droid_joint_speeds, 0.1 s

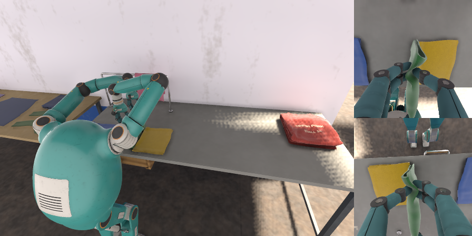R joints 145 59 -94 128 121 -77 1, 331 -75 1012, 0 -5 -100, 0 100 -5, 0, tips 0 -10 143, 12 7 146, -12 7 146. L joints 124 29 -73 73 -77 94 -16, 502 -74 1012, 0 -5 -100, 1 -100 5, 0, tips 0 8 143, 12 -9 146, -12 -9 146. Torso joints 415. Base. Camera -531 -678 1683, 80 23 -55, 24 -97 -6

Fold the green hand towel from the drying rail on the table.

[-0.09, -0.58, -0.10, -0.20, -0.16, 0.03, 0.28, 1.00, 0.000, 0.000, 0.000, 0.000, 0.000, 0.000, 0.000, 0.000, 0.000, -0.35, 0.44, 0.04, 0.59, -0.13, -0.37, 0.05, 1.00, 0.000, 0.000, 0.000, 0.000, 0.000, 0.000, 0.000, 0.000, 0.000, 0.000, 0.000, 0.000, 0.00]
